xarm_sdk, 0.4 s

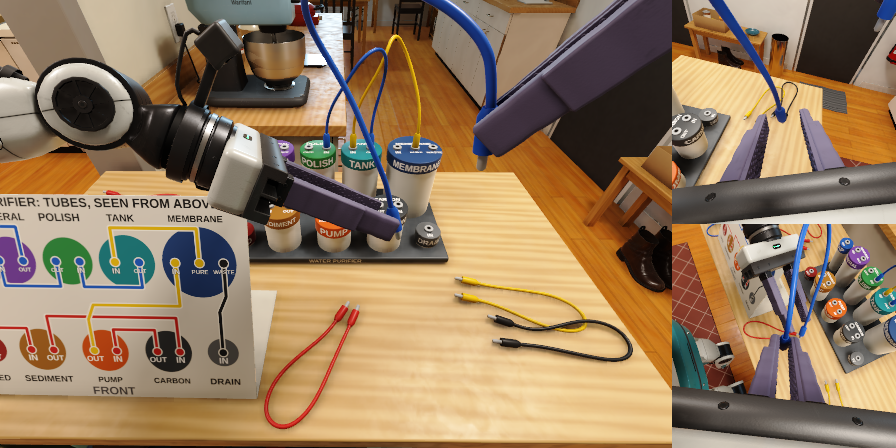R 338 -105 423, 28 48 -83, 86 -51 0, 13. L 408 -43 282, 6 -87 -49, -93 -23 28, 42. Base. Head 0 43. Camera 153 0 509, 73 0 -68, 0 -100 0
right.set_servo_cartesian([337.5, -105.2, 422.6, -179.7, -33.6, 59.4])
right.set_gripper_position(84)
left.set_servo_cartesian([407.9, -42.5, 281.9, 150.2, -55.4, -50.9])
left.set_gripper_position(276)
base.move(0.0, 0.0, 0.0)
head.move(0.0, 43.0)

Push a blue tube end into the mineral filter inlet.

right.set_servo_cartesian([337.6, -105.2, 422.7, -179.6, -33.7, 59.4])
right.set_gripper_position(0)
left.set_servo_cartesian([412.0, -59.8, 276.0, 150.3, -55.6, -50.9])
